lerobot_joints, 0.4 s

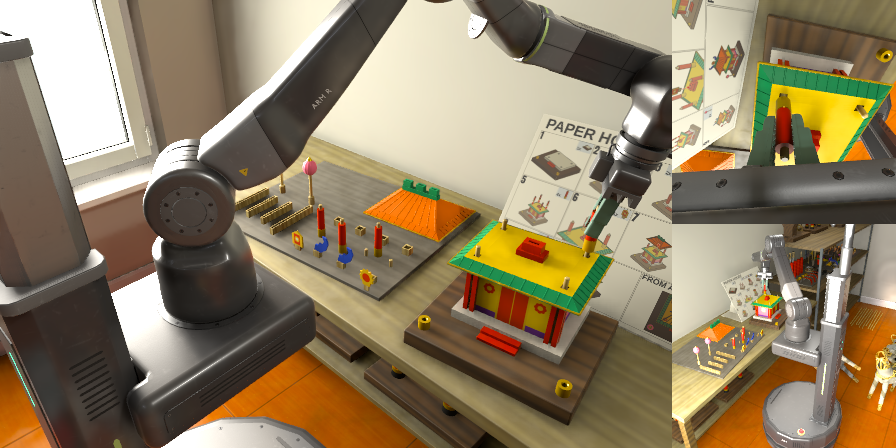R joints 37 55 54 7 82 31, 521 -395 214, -8 21 -97, -94 -35 0, 15. Torso joints 416. Base. Camera -261 -605 651, 61 61 -52, 70 -72 -2
{"j1.pos": 37.1, "j2.pos": 55.1, "j3.pos": 53.6, "j4.pos": 7.2, "j5.pos": 82.3, "j6.pos": 30.7, "grip.pos": 14, "t1.pos": 416.3, "forward.pos": 0.0, "left.pos": 0.0, "turn_left.pos": 0.0}

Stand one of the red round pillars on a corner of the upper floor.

{"j1.pos": 37.2, "j2.pos": 55.8, "j3.pos": 54.1, "j4.pos": 7.2, "j5.pos": 81.2, "j6.pos": 30.5, "grip.pos": 10, "t1.pos": 416.3, "forward.pos": 0.0, "left.pos": 0.0, "turn_left.pos": 0.0}
